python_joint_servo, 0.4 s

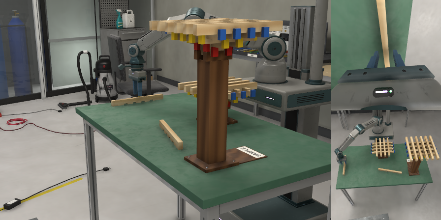R joints 29 65 -26 61 28 59 -59, 563 -438 831, 0 1 -100, 5 -100 -1, 40. Torso joints 529. Base. Camera 1369 1476 1293, -44 -86 -26, -89 45 -1
arm.servo_j([0.504, 1.143, -0.452, 1.066, 0.490, 1.031, -1.025])
arm.gripper.move(0.040)
torso.move(0.529)
base.move(0.000, 0.000, 0.000)

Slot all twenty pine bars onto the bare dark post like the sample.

arm.servo_j([0.511, 1.192, -0.439, 1.056, 0.501, 0.989, -1.030])
